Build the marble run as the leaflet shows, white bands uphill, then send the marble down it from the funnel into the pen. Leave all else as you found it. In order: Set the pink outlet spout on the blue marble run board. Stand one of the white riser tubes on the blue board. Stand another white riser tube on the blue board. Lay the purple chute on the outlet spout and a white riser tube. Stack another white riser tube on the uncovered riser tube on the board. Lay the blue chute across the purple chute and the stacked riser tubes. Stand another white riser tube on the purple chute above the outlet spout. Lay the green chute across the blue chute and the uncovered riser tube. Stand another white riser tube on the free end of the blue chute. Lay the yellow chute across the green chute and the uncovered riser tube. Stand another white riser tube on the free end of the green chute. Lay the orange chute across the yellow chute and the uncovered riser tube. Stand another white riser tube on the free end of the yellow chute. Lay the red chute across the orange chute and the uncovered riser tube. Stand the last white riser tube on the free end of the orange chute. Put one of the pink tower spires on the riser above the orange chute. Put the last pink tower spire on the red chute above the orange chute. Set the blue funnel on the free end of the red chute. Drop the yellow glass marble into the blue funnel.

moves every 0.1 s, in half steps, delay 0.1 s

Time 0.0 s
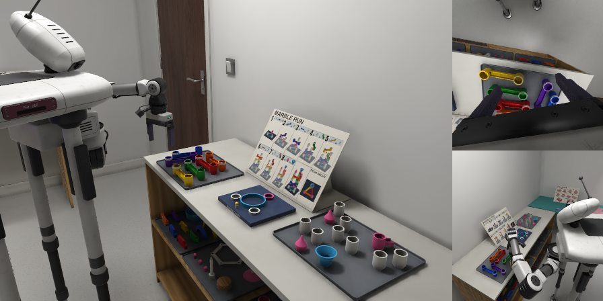C520 R435622612500600500420500560110e347578632

hold
R500496500
R500488500e500488500
R500476500e500476500
R500466500e500464500
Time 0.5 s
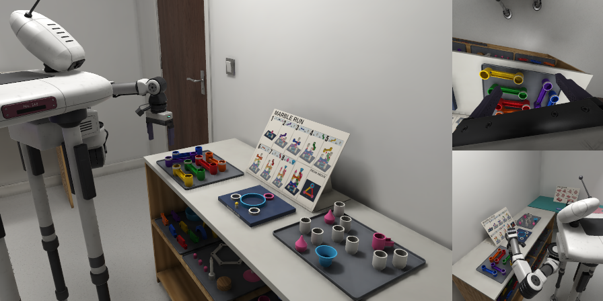C520 R435620612500600500420500560110e347577631

R500456500e500458500
R500446500e500452498
R500450500e502454500
R500454500e500456500
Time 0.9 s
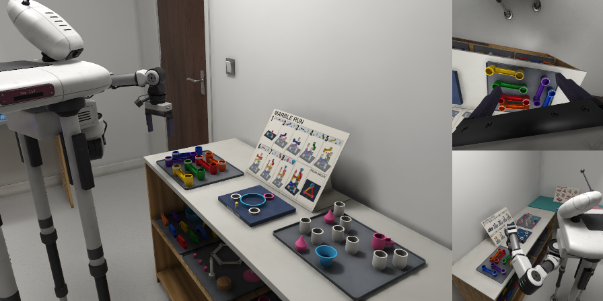C520 R435611612500600501420500560110e347569631

R500456500e500456500
R500458500e500456500
R500454500e500456500
R500458500e500458500
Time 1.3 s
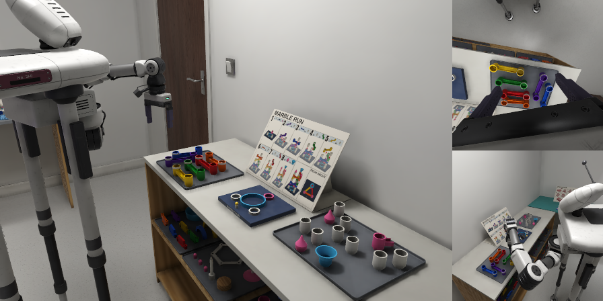C520 R435600612500600500420500560110e348557631

R500460500e500458500
R500460500e500458500
R500458500e500458500
R500458500e500458500
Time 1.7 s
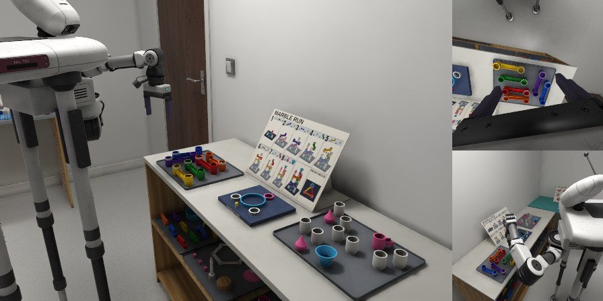C520 R435593612500600500420500560110e348551631

R500458500e500458500
R500458500e500458500
R500458500e500458500
R500460500e500458500
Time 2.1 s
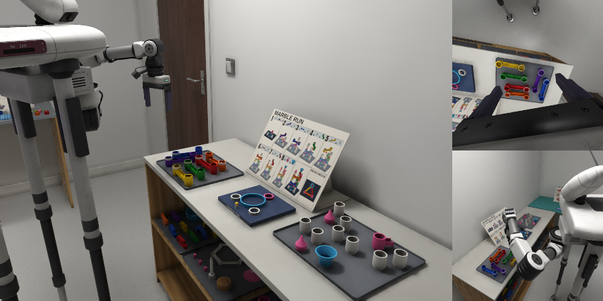C520 R435583612500600500420500560110e348540631

R500460500e500458500
R500464500e500460502
R500474500e500466502
R500486500e500480502
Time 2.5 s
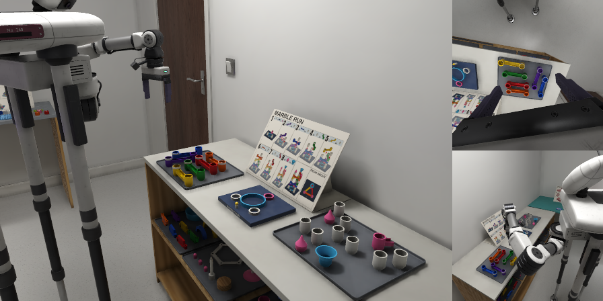C520 R435576612500600500420500560110e348534631

R500496500
hold
hold
hold
hold
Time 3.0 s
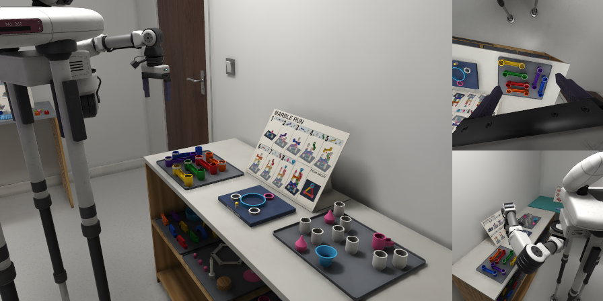C520 R435575612500600500420500560110e347531632

B500497498
B501492496
B501486492
B502481489
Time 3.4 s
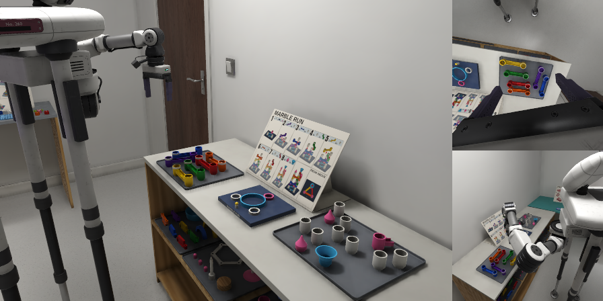C520 R437575610500600500420500560110e349531631

B502476486
B502472484
B502468482
B503464480
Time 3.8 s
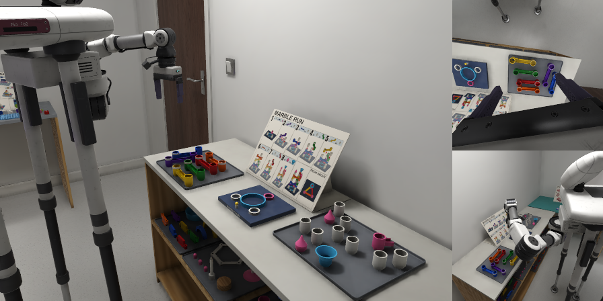C520 R450575601500600500423500564110e362531626

B503461478
B503458476
B503457475
B504455475
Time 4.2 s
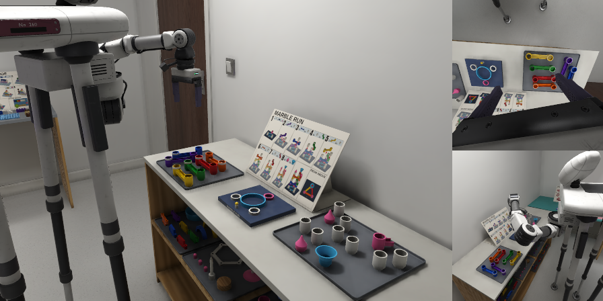C520 R470575585500600500427500568110e382531616

B504455475
B503455474
B503456474
B503457475
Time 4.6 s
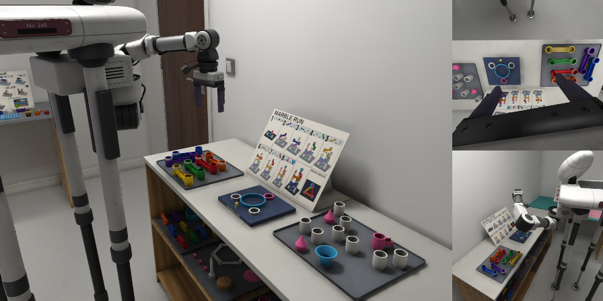C520 R491575565500600500432500574110e406531603

B503459477
B503462479
B503466481
B502470483
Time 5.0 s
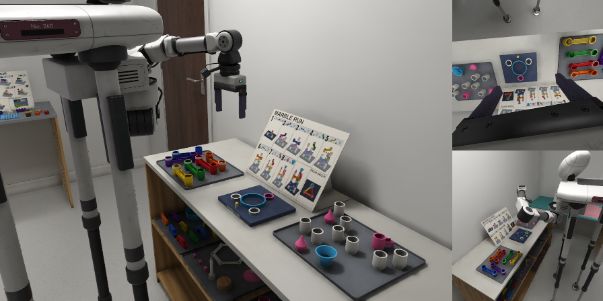C520 R510575544500600501438499578110e431531586

B502474485
B502478487
B502483490
B501488493
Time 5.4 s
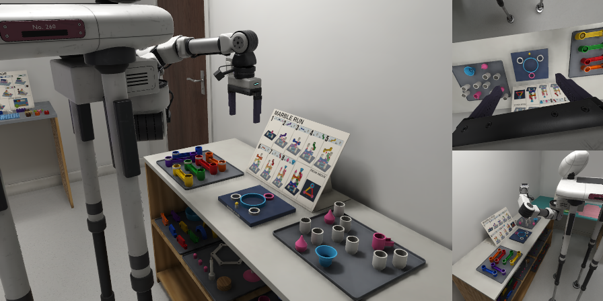C520 R519575534500600501441499580110e440531579

hold
hold
hold
hold
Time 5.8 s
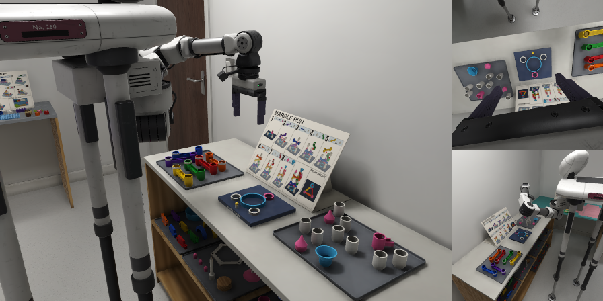C520 R520575531500600501441500581110e443531576

hold
hold
hold
R502500500500500500460
R510500493500496500460
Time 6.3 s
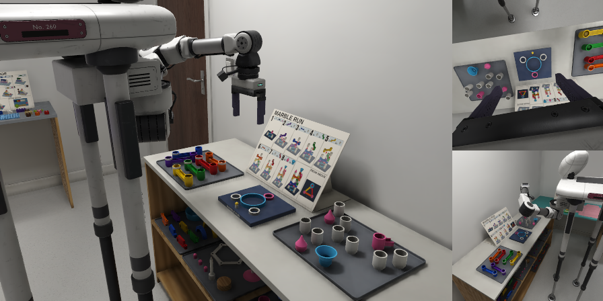C520 R520575531500600500441500581110e443531576

R523504485500492500460
R539514478500482500460e548492499
R554526473500472500462e570508504
R560538467500464500500e582518505
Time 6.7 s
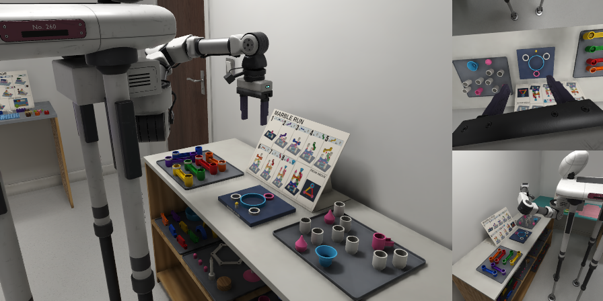C520 R526577528500600501434500575070e448530576

R562542464500462500500e590530503
R562544464500462500500e582520497
R562544464500462500500
R560544465500460498500e569506486
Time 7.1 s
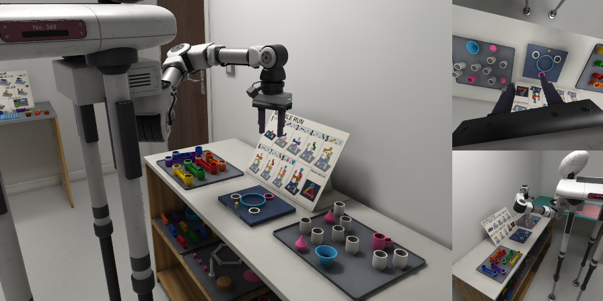C520 R541587520499600500415499552052e470534575

R560544465500460498500e575528488
R560546465500462498500e575534486
R560546465500462500500
R560546465500462500500
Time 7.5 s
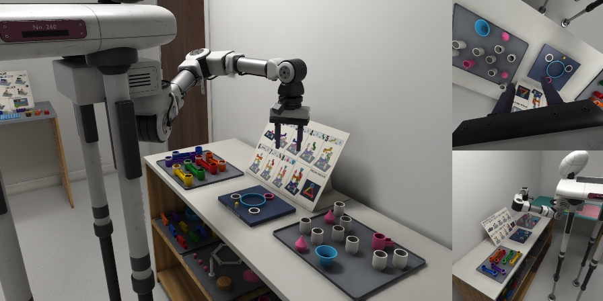C520 R552595514500600500404500530052e482538573

R560544465500462498500
R562544468500462498500
R562546468500460500500
R560546465500460500500
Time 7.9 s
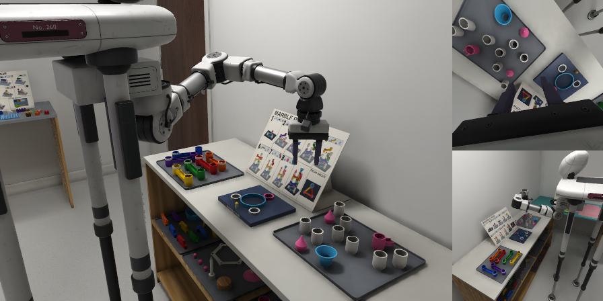C520 R565604507500600500400500502052e495540568

R560546463500462498500
R560544465500462498500
R560546467500462498500
R560546465500462500500
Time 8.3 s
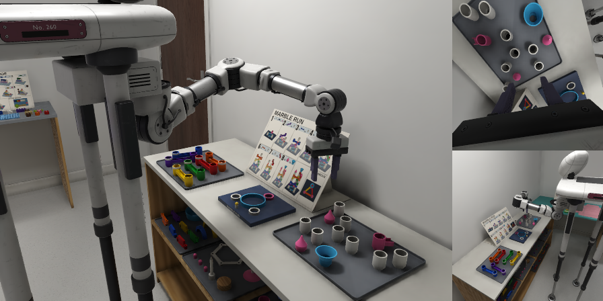C520 R579615499500600500404500471052e511545558

R560546465500462498500
R560546465500462498500
R560546465500462498500
R560546465500462500500
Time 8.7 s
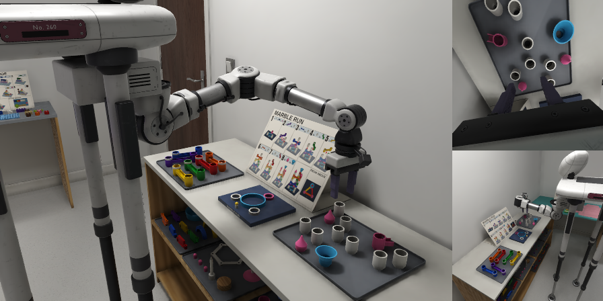C520 R590624493500600500414500449052e519550550

R560546467500462500500
R560546467500462498500
R558548467500462498500
R558550467500462498500
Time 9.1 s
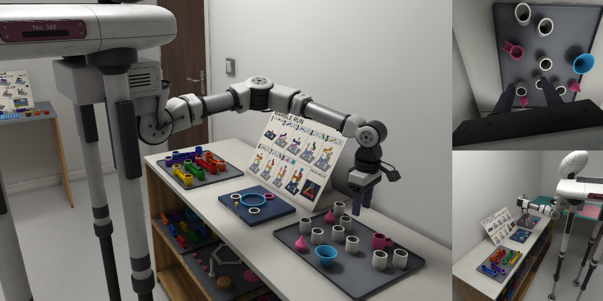C520 R602633486500600500431500427052e529557539

R554548469500464498500
R544544475500472500500
R531534482500480500500
R517520491500488498500
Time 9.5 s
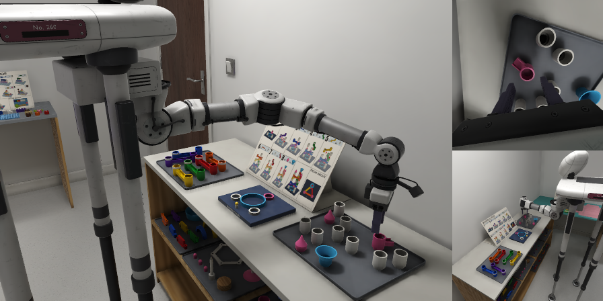C520 R612643480499600500450499413052e536565526

hold
R500500502
hold
R500504500
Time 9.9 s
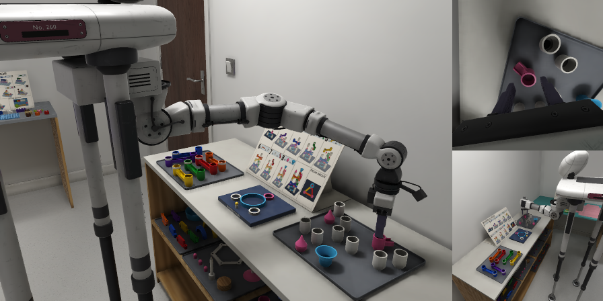C520 R614644479500600500453500412052e537566523

R500520498500498500500
R498538496500496500500
R498546498500496500500
R500544498
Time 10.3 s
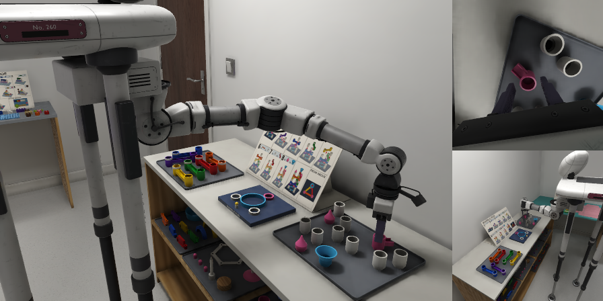C520 R613649479500600500455500411052e537568522

R500526498
hold
R500500502
R500500502500500500477
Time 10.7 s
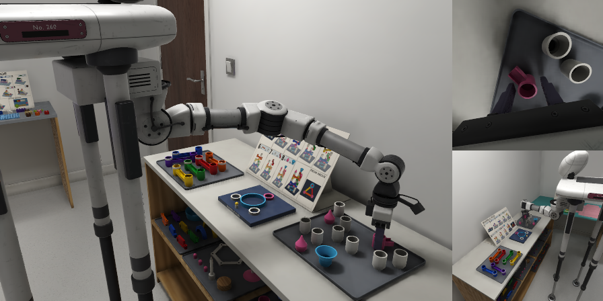C520 R613654479500600500455500411052e537572521

hold
hold
hold
hold
hold
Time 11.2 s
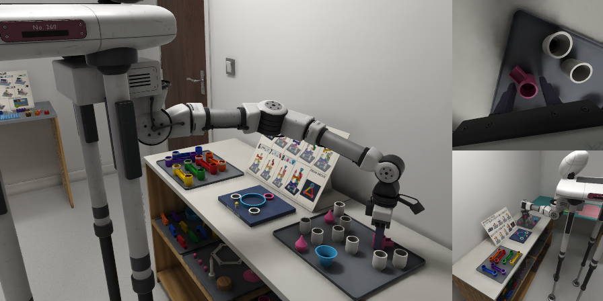C520 R613654479500600500455500411041e537572521

hold
hold
R500472500500500500495
R498446502
